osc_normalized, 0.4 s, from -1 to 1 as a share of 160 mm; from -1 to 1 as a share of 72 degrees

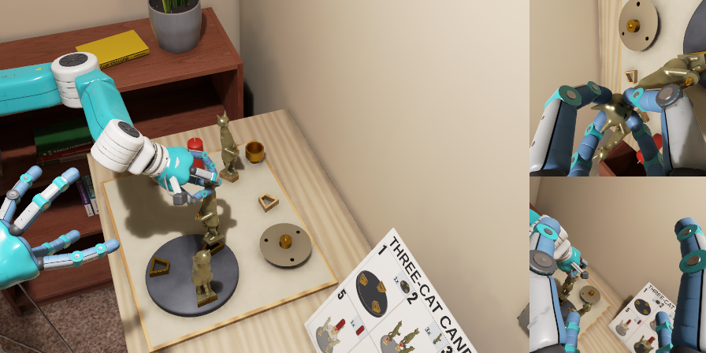R 404 -172 483, 74 67 -7, 63 -73 -25, 126, tips 0 -73 123, 72 0 123, 0 72 123, -72 0 123. L 597 68 233, 71 11 -70, -35 -80 -49, 19, tips 0 16 121, 17 0 121, 0 -17 121, -18 0 122. Base. Camera 555 -640 1024, 14 66 -74, 98 -18 2

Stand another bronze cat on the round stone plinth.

[0.000, 0.000, 0.000, 0.000, 0.000, 0.000, -1.00, 0.000, 0.000, 0.000, 0.000, 0.000, 0.000, 0.000, 0.000, 0.000, 0.000, 0.000, 0.000, 0.008, -0.005, -0.018, 0.007, 0.013, 0.028, 0.93, 0.000, 0.000, 0.000, 0.000, 0.000, 0.000, 0.000, 0.000, 0.000, 0.000, 0.000, 0.000, 0.000, 0.000, 0.000]
